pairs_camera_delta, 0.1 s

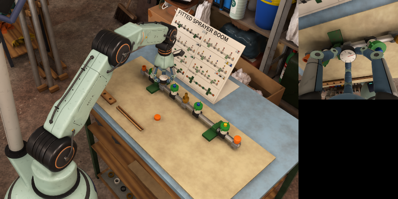R 66 -99 1525, 0 70 71, -6 71 -70, 37, tips 0 -28 146, 23 13 146, -22 13 146. Base. Camera 1104, 0 -70 -71

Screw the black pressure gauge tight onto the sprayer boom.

rotation rx=+0.0 ry=+10.9 rz=+11.0 grip=-15 thumb thumb_x=+0 thumb_y=+13 thumb_z=-5 index index_x=-16 index_y=-9 index_z=-7 middle middle_x=+13 middle_y=-11 middle_z=-6 | base forward=+0 left=+0 turn_left=+0.0
